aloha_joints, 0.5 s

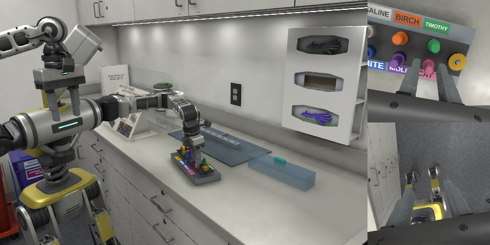R joints 151 27 -114 84 141 -105 51, 369 -135 406, 0 0 -100, 0 -100 0, 47. L joints 82 77 -82 112 80 -92 97, 398 383 81, 7 13 -99, 88 -48 0, 26. Torso joints 447. Base. Camera 1080 -510 610, -61 73 -31, 77 63 -4
[1.438, 1.339, -1.431, 1.961, 1.400, -1.611, 1.688, 0.24, 2.639, 0.474, -1.990, 1.459, 2.468, -1.829, 0.899, 0.42, 0.447, 0.000, 0.000, 0.000]

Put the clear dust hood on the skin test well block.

[1.506, 1.329, -1.349, 1.873, 1.572, -1.729, 1.613, 0.42, 2.638, 0.474, -1.991, 1.459, 2.468, -1.829, 0.898, 0.42, 0.447, 0.000, 0.000, 0.000]
